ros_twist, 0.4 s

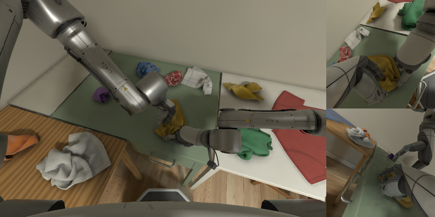R 380 -72 783, 12 21 -97, 47 85 24, 0, tips 27 86 102, 31 119 131, 5 43 70, -11 41 64. L 439 1 862, -28 23 -93, -72 59 36, 35, tips 14 -25 134, 25 -76 136, 6 -76 136, -11 -77 131. Base. Head 0 53. Camera 129 -1 1389, 59 0 -80, 0 -100 0

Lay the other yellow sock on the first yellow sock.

right_twist: {linear: {x: 0.000, y: 0.000, z: 0.000}, angular: {x: 0.00, y: 0.00, z: 0.00}}
right_gripper: {position: 0.000}
right_thumb: {thumb_x: 0.000, thumb_y: 0.000, thumb_z: 0.000}
right_index: {index_x: 0.000, index_y: 0.000, index_z: 0.000}
right_middle: {middle_x: 0.000, middle_y: 0.000, middle_z: 0.000}
right_ring: {ring_x: 0.000, ring_y: 0.000, ring_z: 0.000}
left_twist: {linear: {x: -0.018, y: 0.019, z: -0.013}, angular: {x: -0.41, y: -0.50, z: 0.00}}
left_gripper: {position: 0.035}
left_thumb: {thumb_x: 0.000, thumb_y: 0.000, thumb_z: 0.000}
left_index: {index_x: 0.000, index_y: 0.000, index_z: 0.000}
left_middle: {middle_x: 0.000, middle_y: 0.000, middle_z: 0.000}
left_ring: {ring_x: 0.000, ring_y: 0.000, ring_z: 0.000}
cmd_vel: {linear: {x: 0.000, y: 0.000}, angular: {z: 0.000}}
head: {pan: 0.00, tilt: 0.00}
